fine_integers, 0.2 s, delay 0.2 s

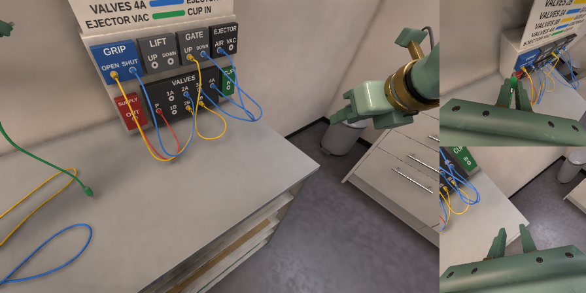R 497 -266 1050, 57 6 -82, 10 -100 0, 28. L 536 375 1209, 77 -12 -63, -15 -99 0, 12. Base. Head 0 46. Camera 183 0 1289, 69 0 -72, 0 -100 0
49676,-26626,104965,-29659,-1475,-9246,2849,53645,37479,120910,27672,-2124,13241,1198,0,0,0,-5,8027

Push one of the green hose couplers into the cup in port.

49657,-26599,104983,-29654,-1477,-9247,2849,56159,33521,120882,27364,-2901,13179,0,-366,624,568,-5,8010
